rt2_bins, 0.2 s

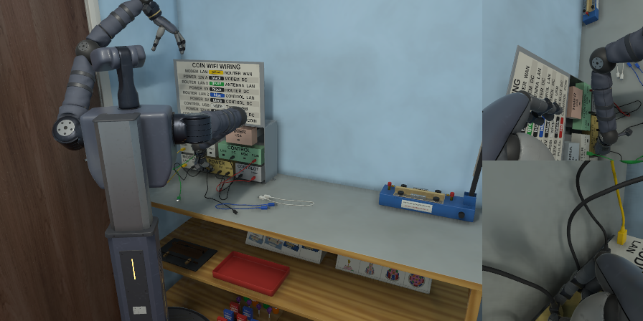R 663 -220 804, 46 -62 -64, 46 78 -42, 3, tips 15 35 124, 16 60 126, 6 45 62, -10 43 56, -22 42 51. L 423 -93 1450, 15 16 -97, -13 98 15, 96, tips 15 12 123, 21 -106 124, 4 -106 125, -13 -107 122, -28 -104 102. Base. Camera -1350 -373 1599, 94 -1 -35, -2 -100 -3

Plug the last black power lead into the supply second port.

0 128 128 128 128 128 128 227 128 123 128 127 133 127 128 128 130 128 127 130 128 128 128 128 128 128 128 128 128 0 128 128 128 128 128 128 128 128 128 128 128 128 128 128 128 128 128 128
